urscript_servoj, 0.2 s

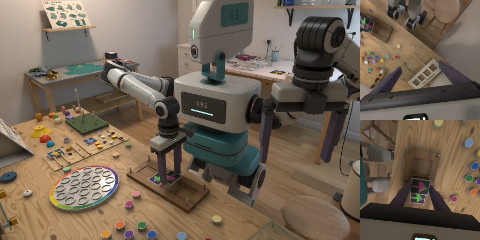R joints 118 11 -104 103 -65 77 -1, 365 10 63, 0 0 -100, 100 -5 0, 63. L joints 159 54 -129 83 -56 115 -121, 383 394 298, 0 -1 -100, -59 81 -1, 128. Torso joints 197. Base. Camera 907 479 617, -71 -55 -43, -60 80 -3
servoj([2.0542, 0.1943, -1.8116, 1.8014, -1.1350, 1.3454, -0.0188]) # right
rq_move(130) # right
servoj([2.7796, 0.9441, -2.2583, 1.4435, -0.9775, 2.0104, -2.1133]) # left
rq_move(0) # left
set_torso([0.197])
set_base([0.000, 0.000, 0.0000])

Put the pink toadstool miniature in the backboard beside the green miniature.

servoj([2.0340, 0.1908, -1.8286, 1.8099, -1.1597, 1.3239, -0.0097]) # right
rq_move(148) # right
set_base([0.000, 0.000, 0.0001])
